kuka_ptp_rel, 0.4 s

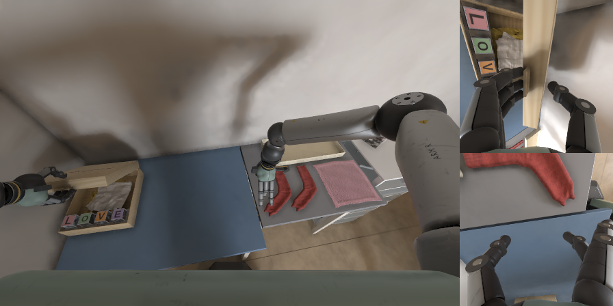R joints 88 25 -124 93 -53 0 -29, 499 -136 949, -3 6 -100, -99 -11 3, 90, tips 0 -54 145, 23 99 132, 0 53 146, -23 103 129. L joints 103 116 -114 117 -45 -14 -89, 410 587 1109, 58 8 -81, 80 12 59, 39, tips 0 29 145, 23 -28 146, 0 -27 146, -23 -27 146. Torso joints 933. Base. Head 0 52. Camera 129 2 1653, 61 0 -79, 0 -100 0

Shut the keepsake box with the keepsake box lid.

R: GRIP(90.1)
L: PTP_REL {A1 -0.55, A2 1.40, A3 -1.21, A4 0.62, A5 2.17, A6 -0.13, A7 -1.43}
L: GRIP(39.2)
L: SET_thumb({thumb_x 0.0, thumb_y 1.2, thumb_z 0.1})
L: SET_middle({middle_x 0.0, middle_y -0.5, middle_z 1.1})
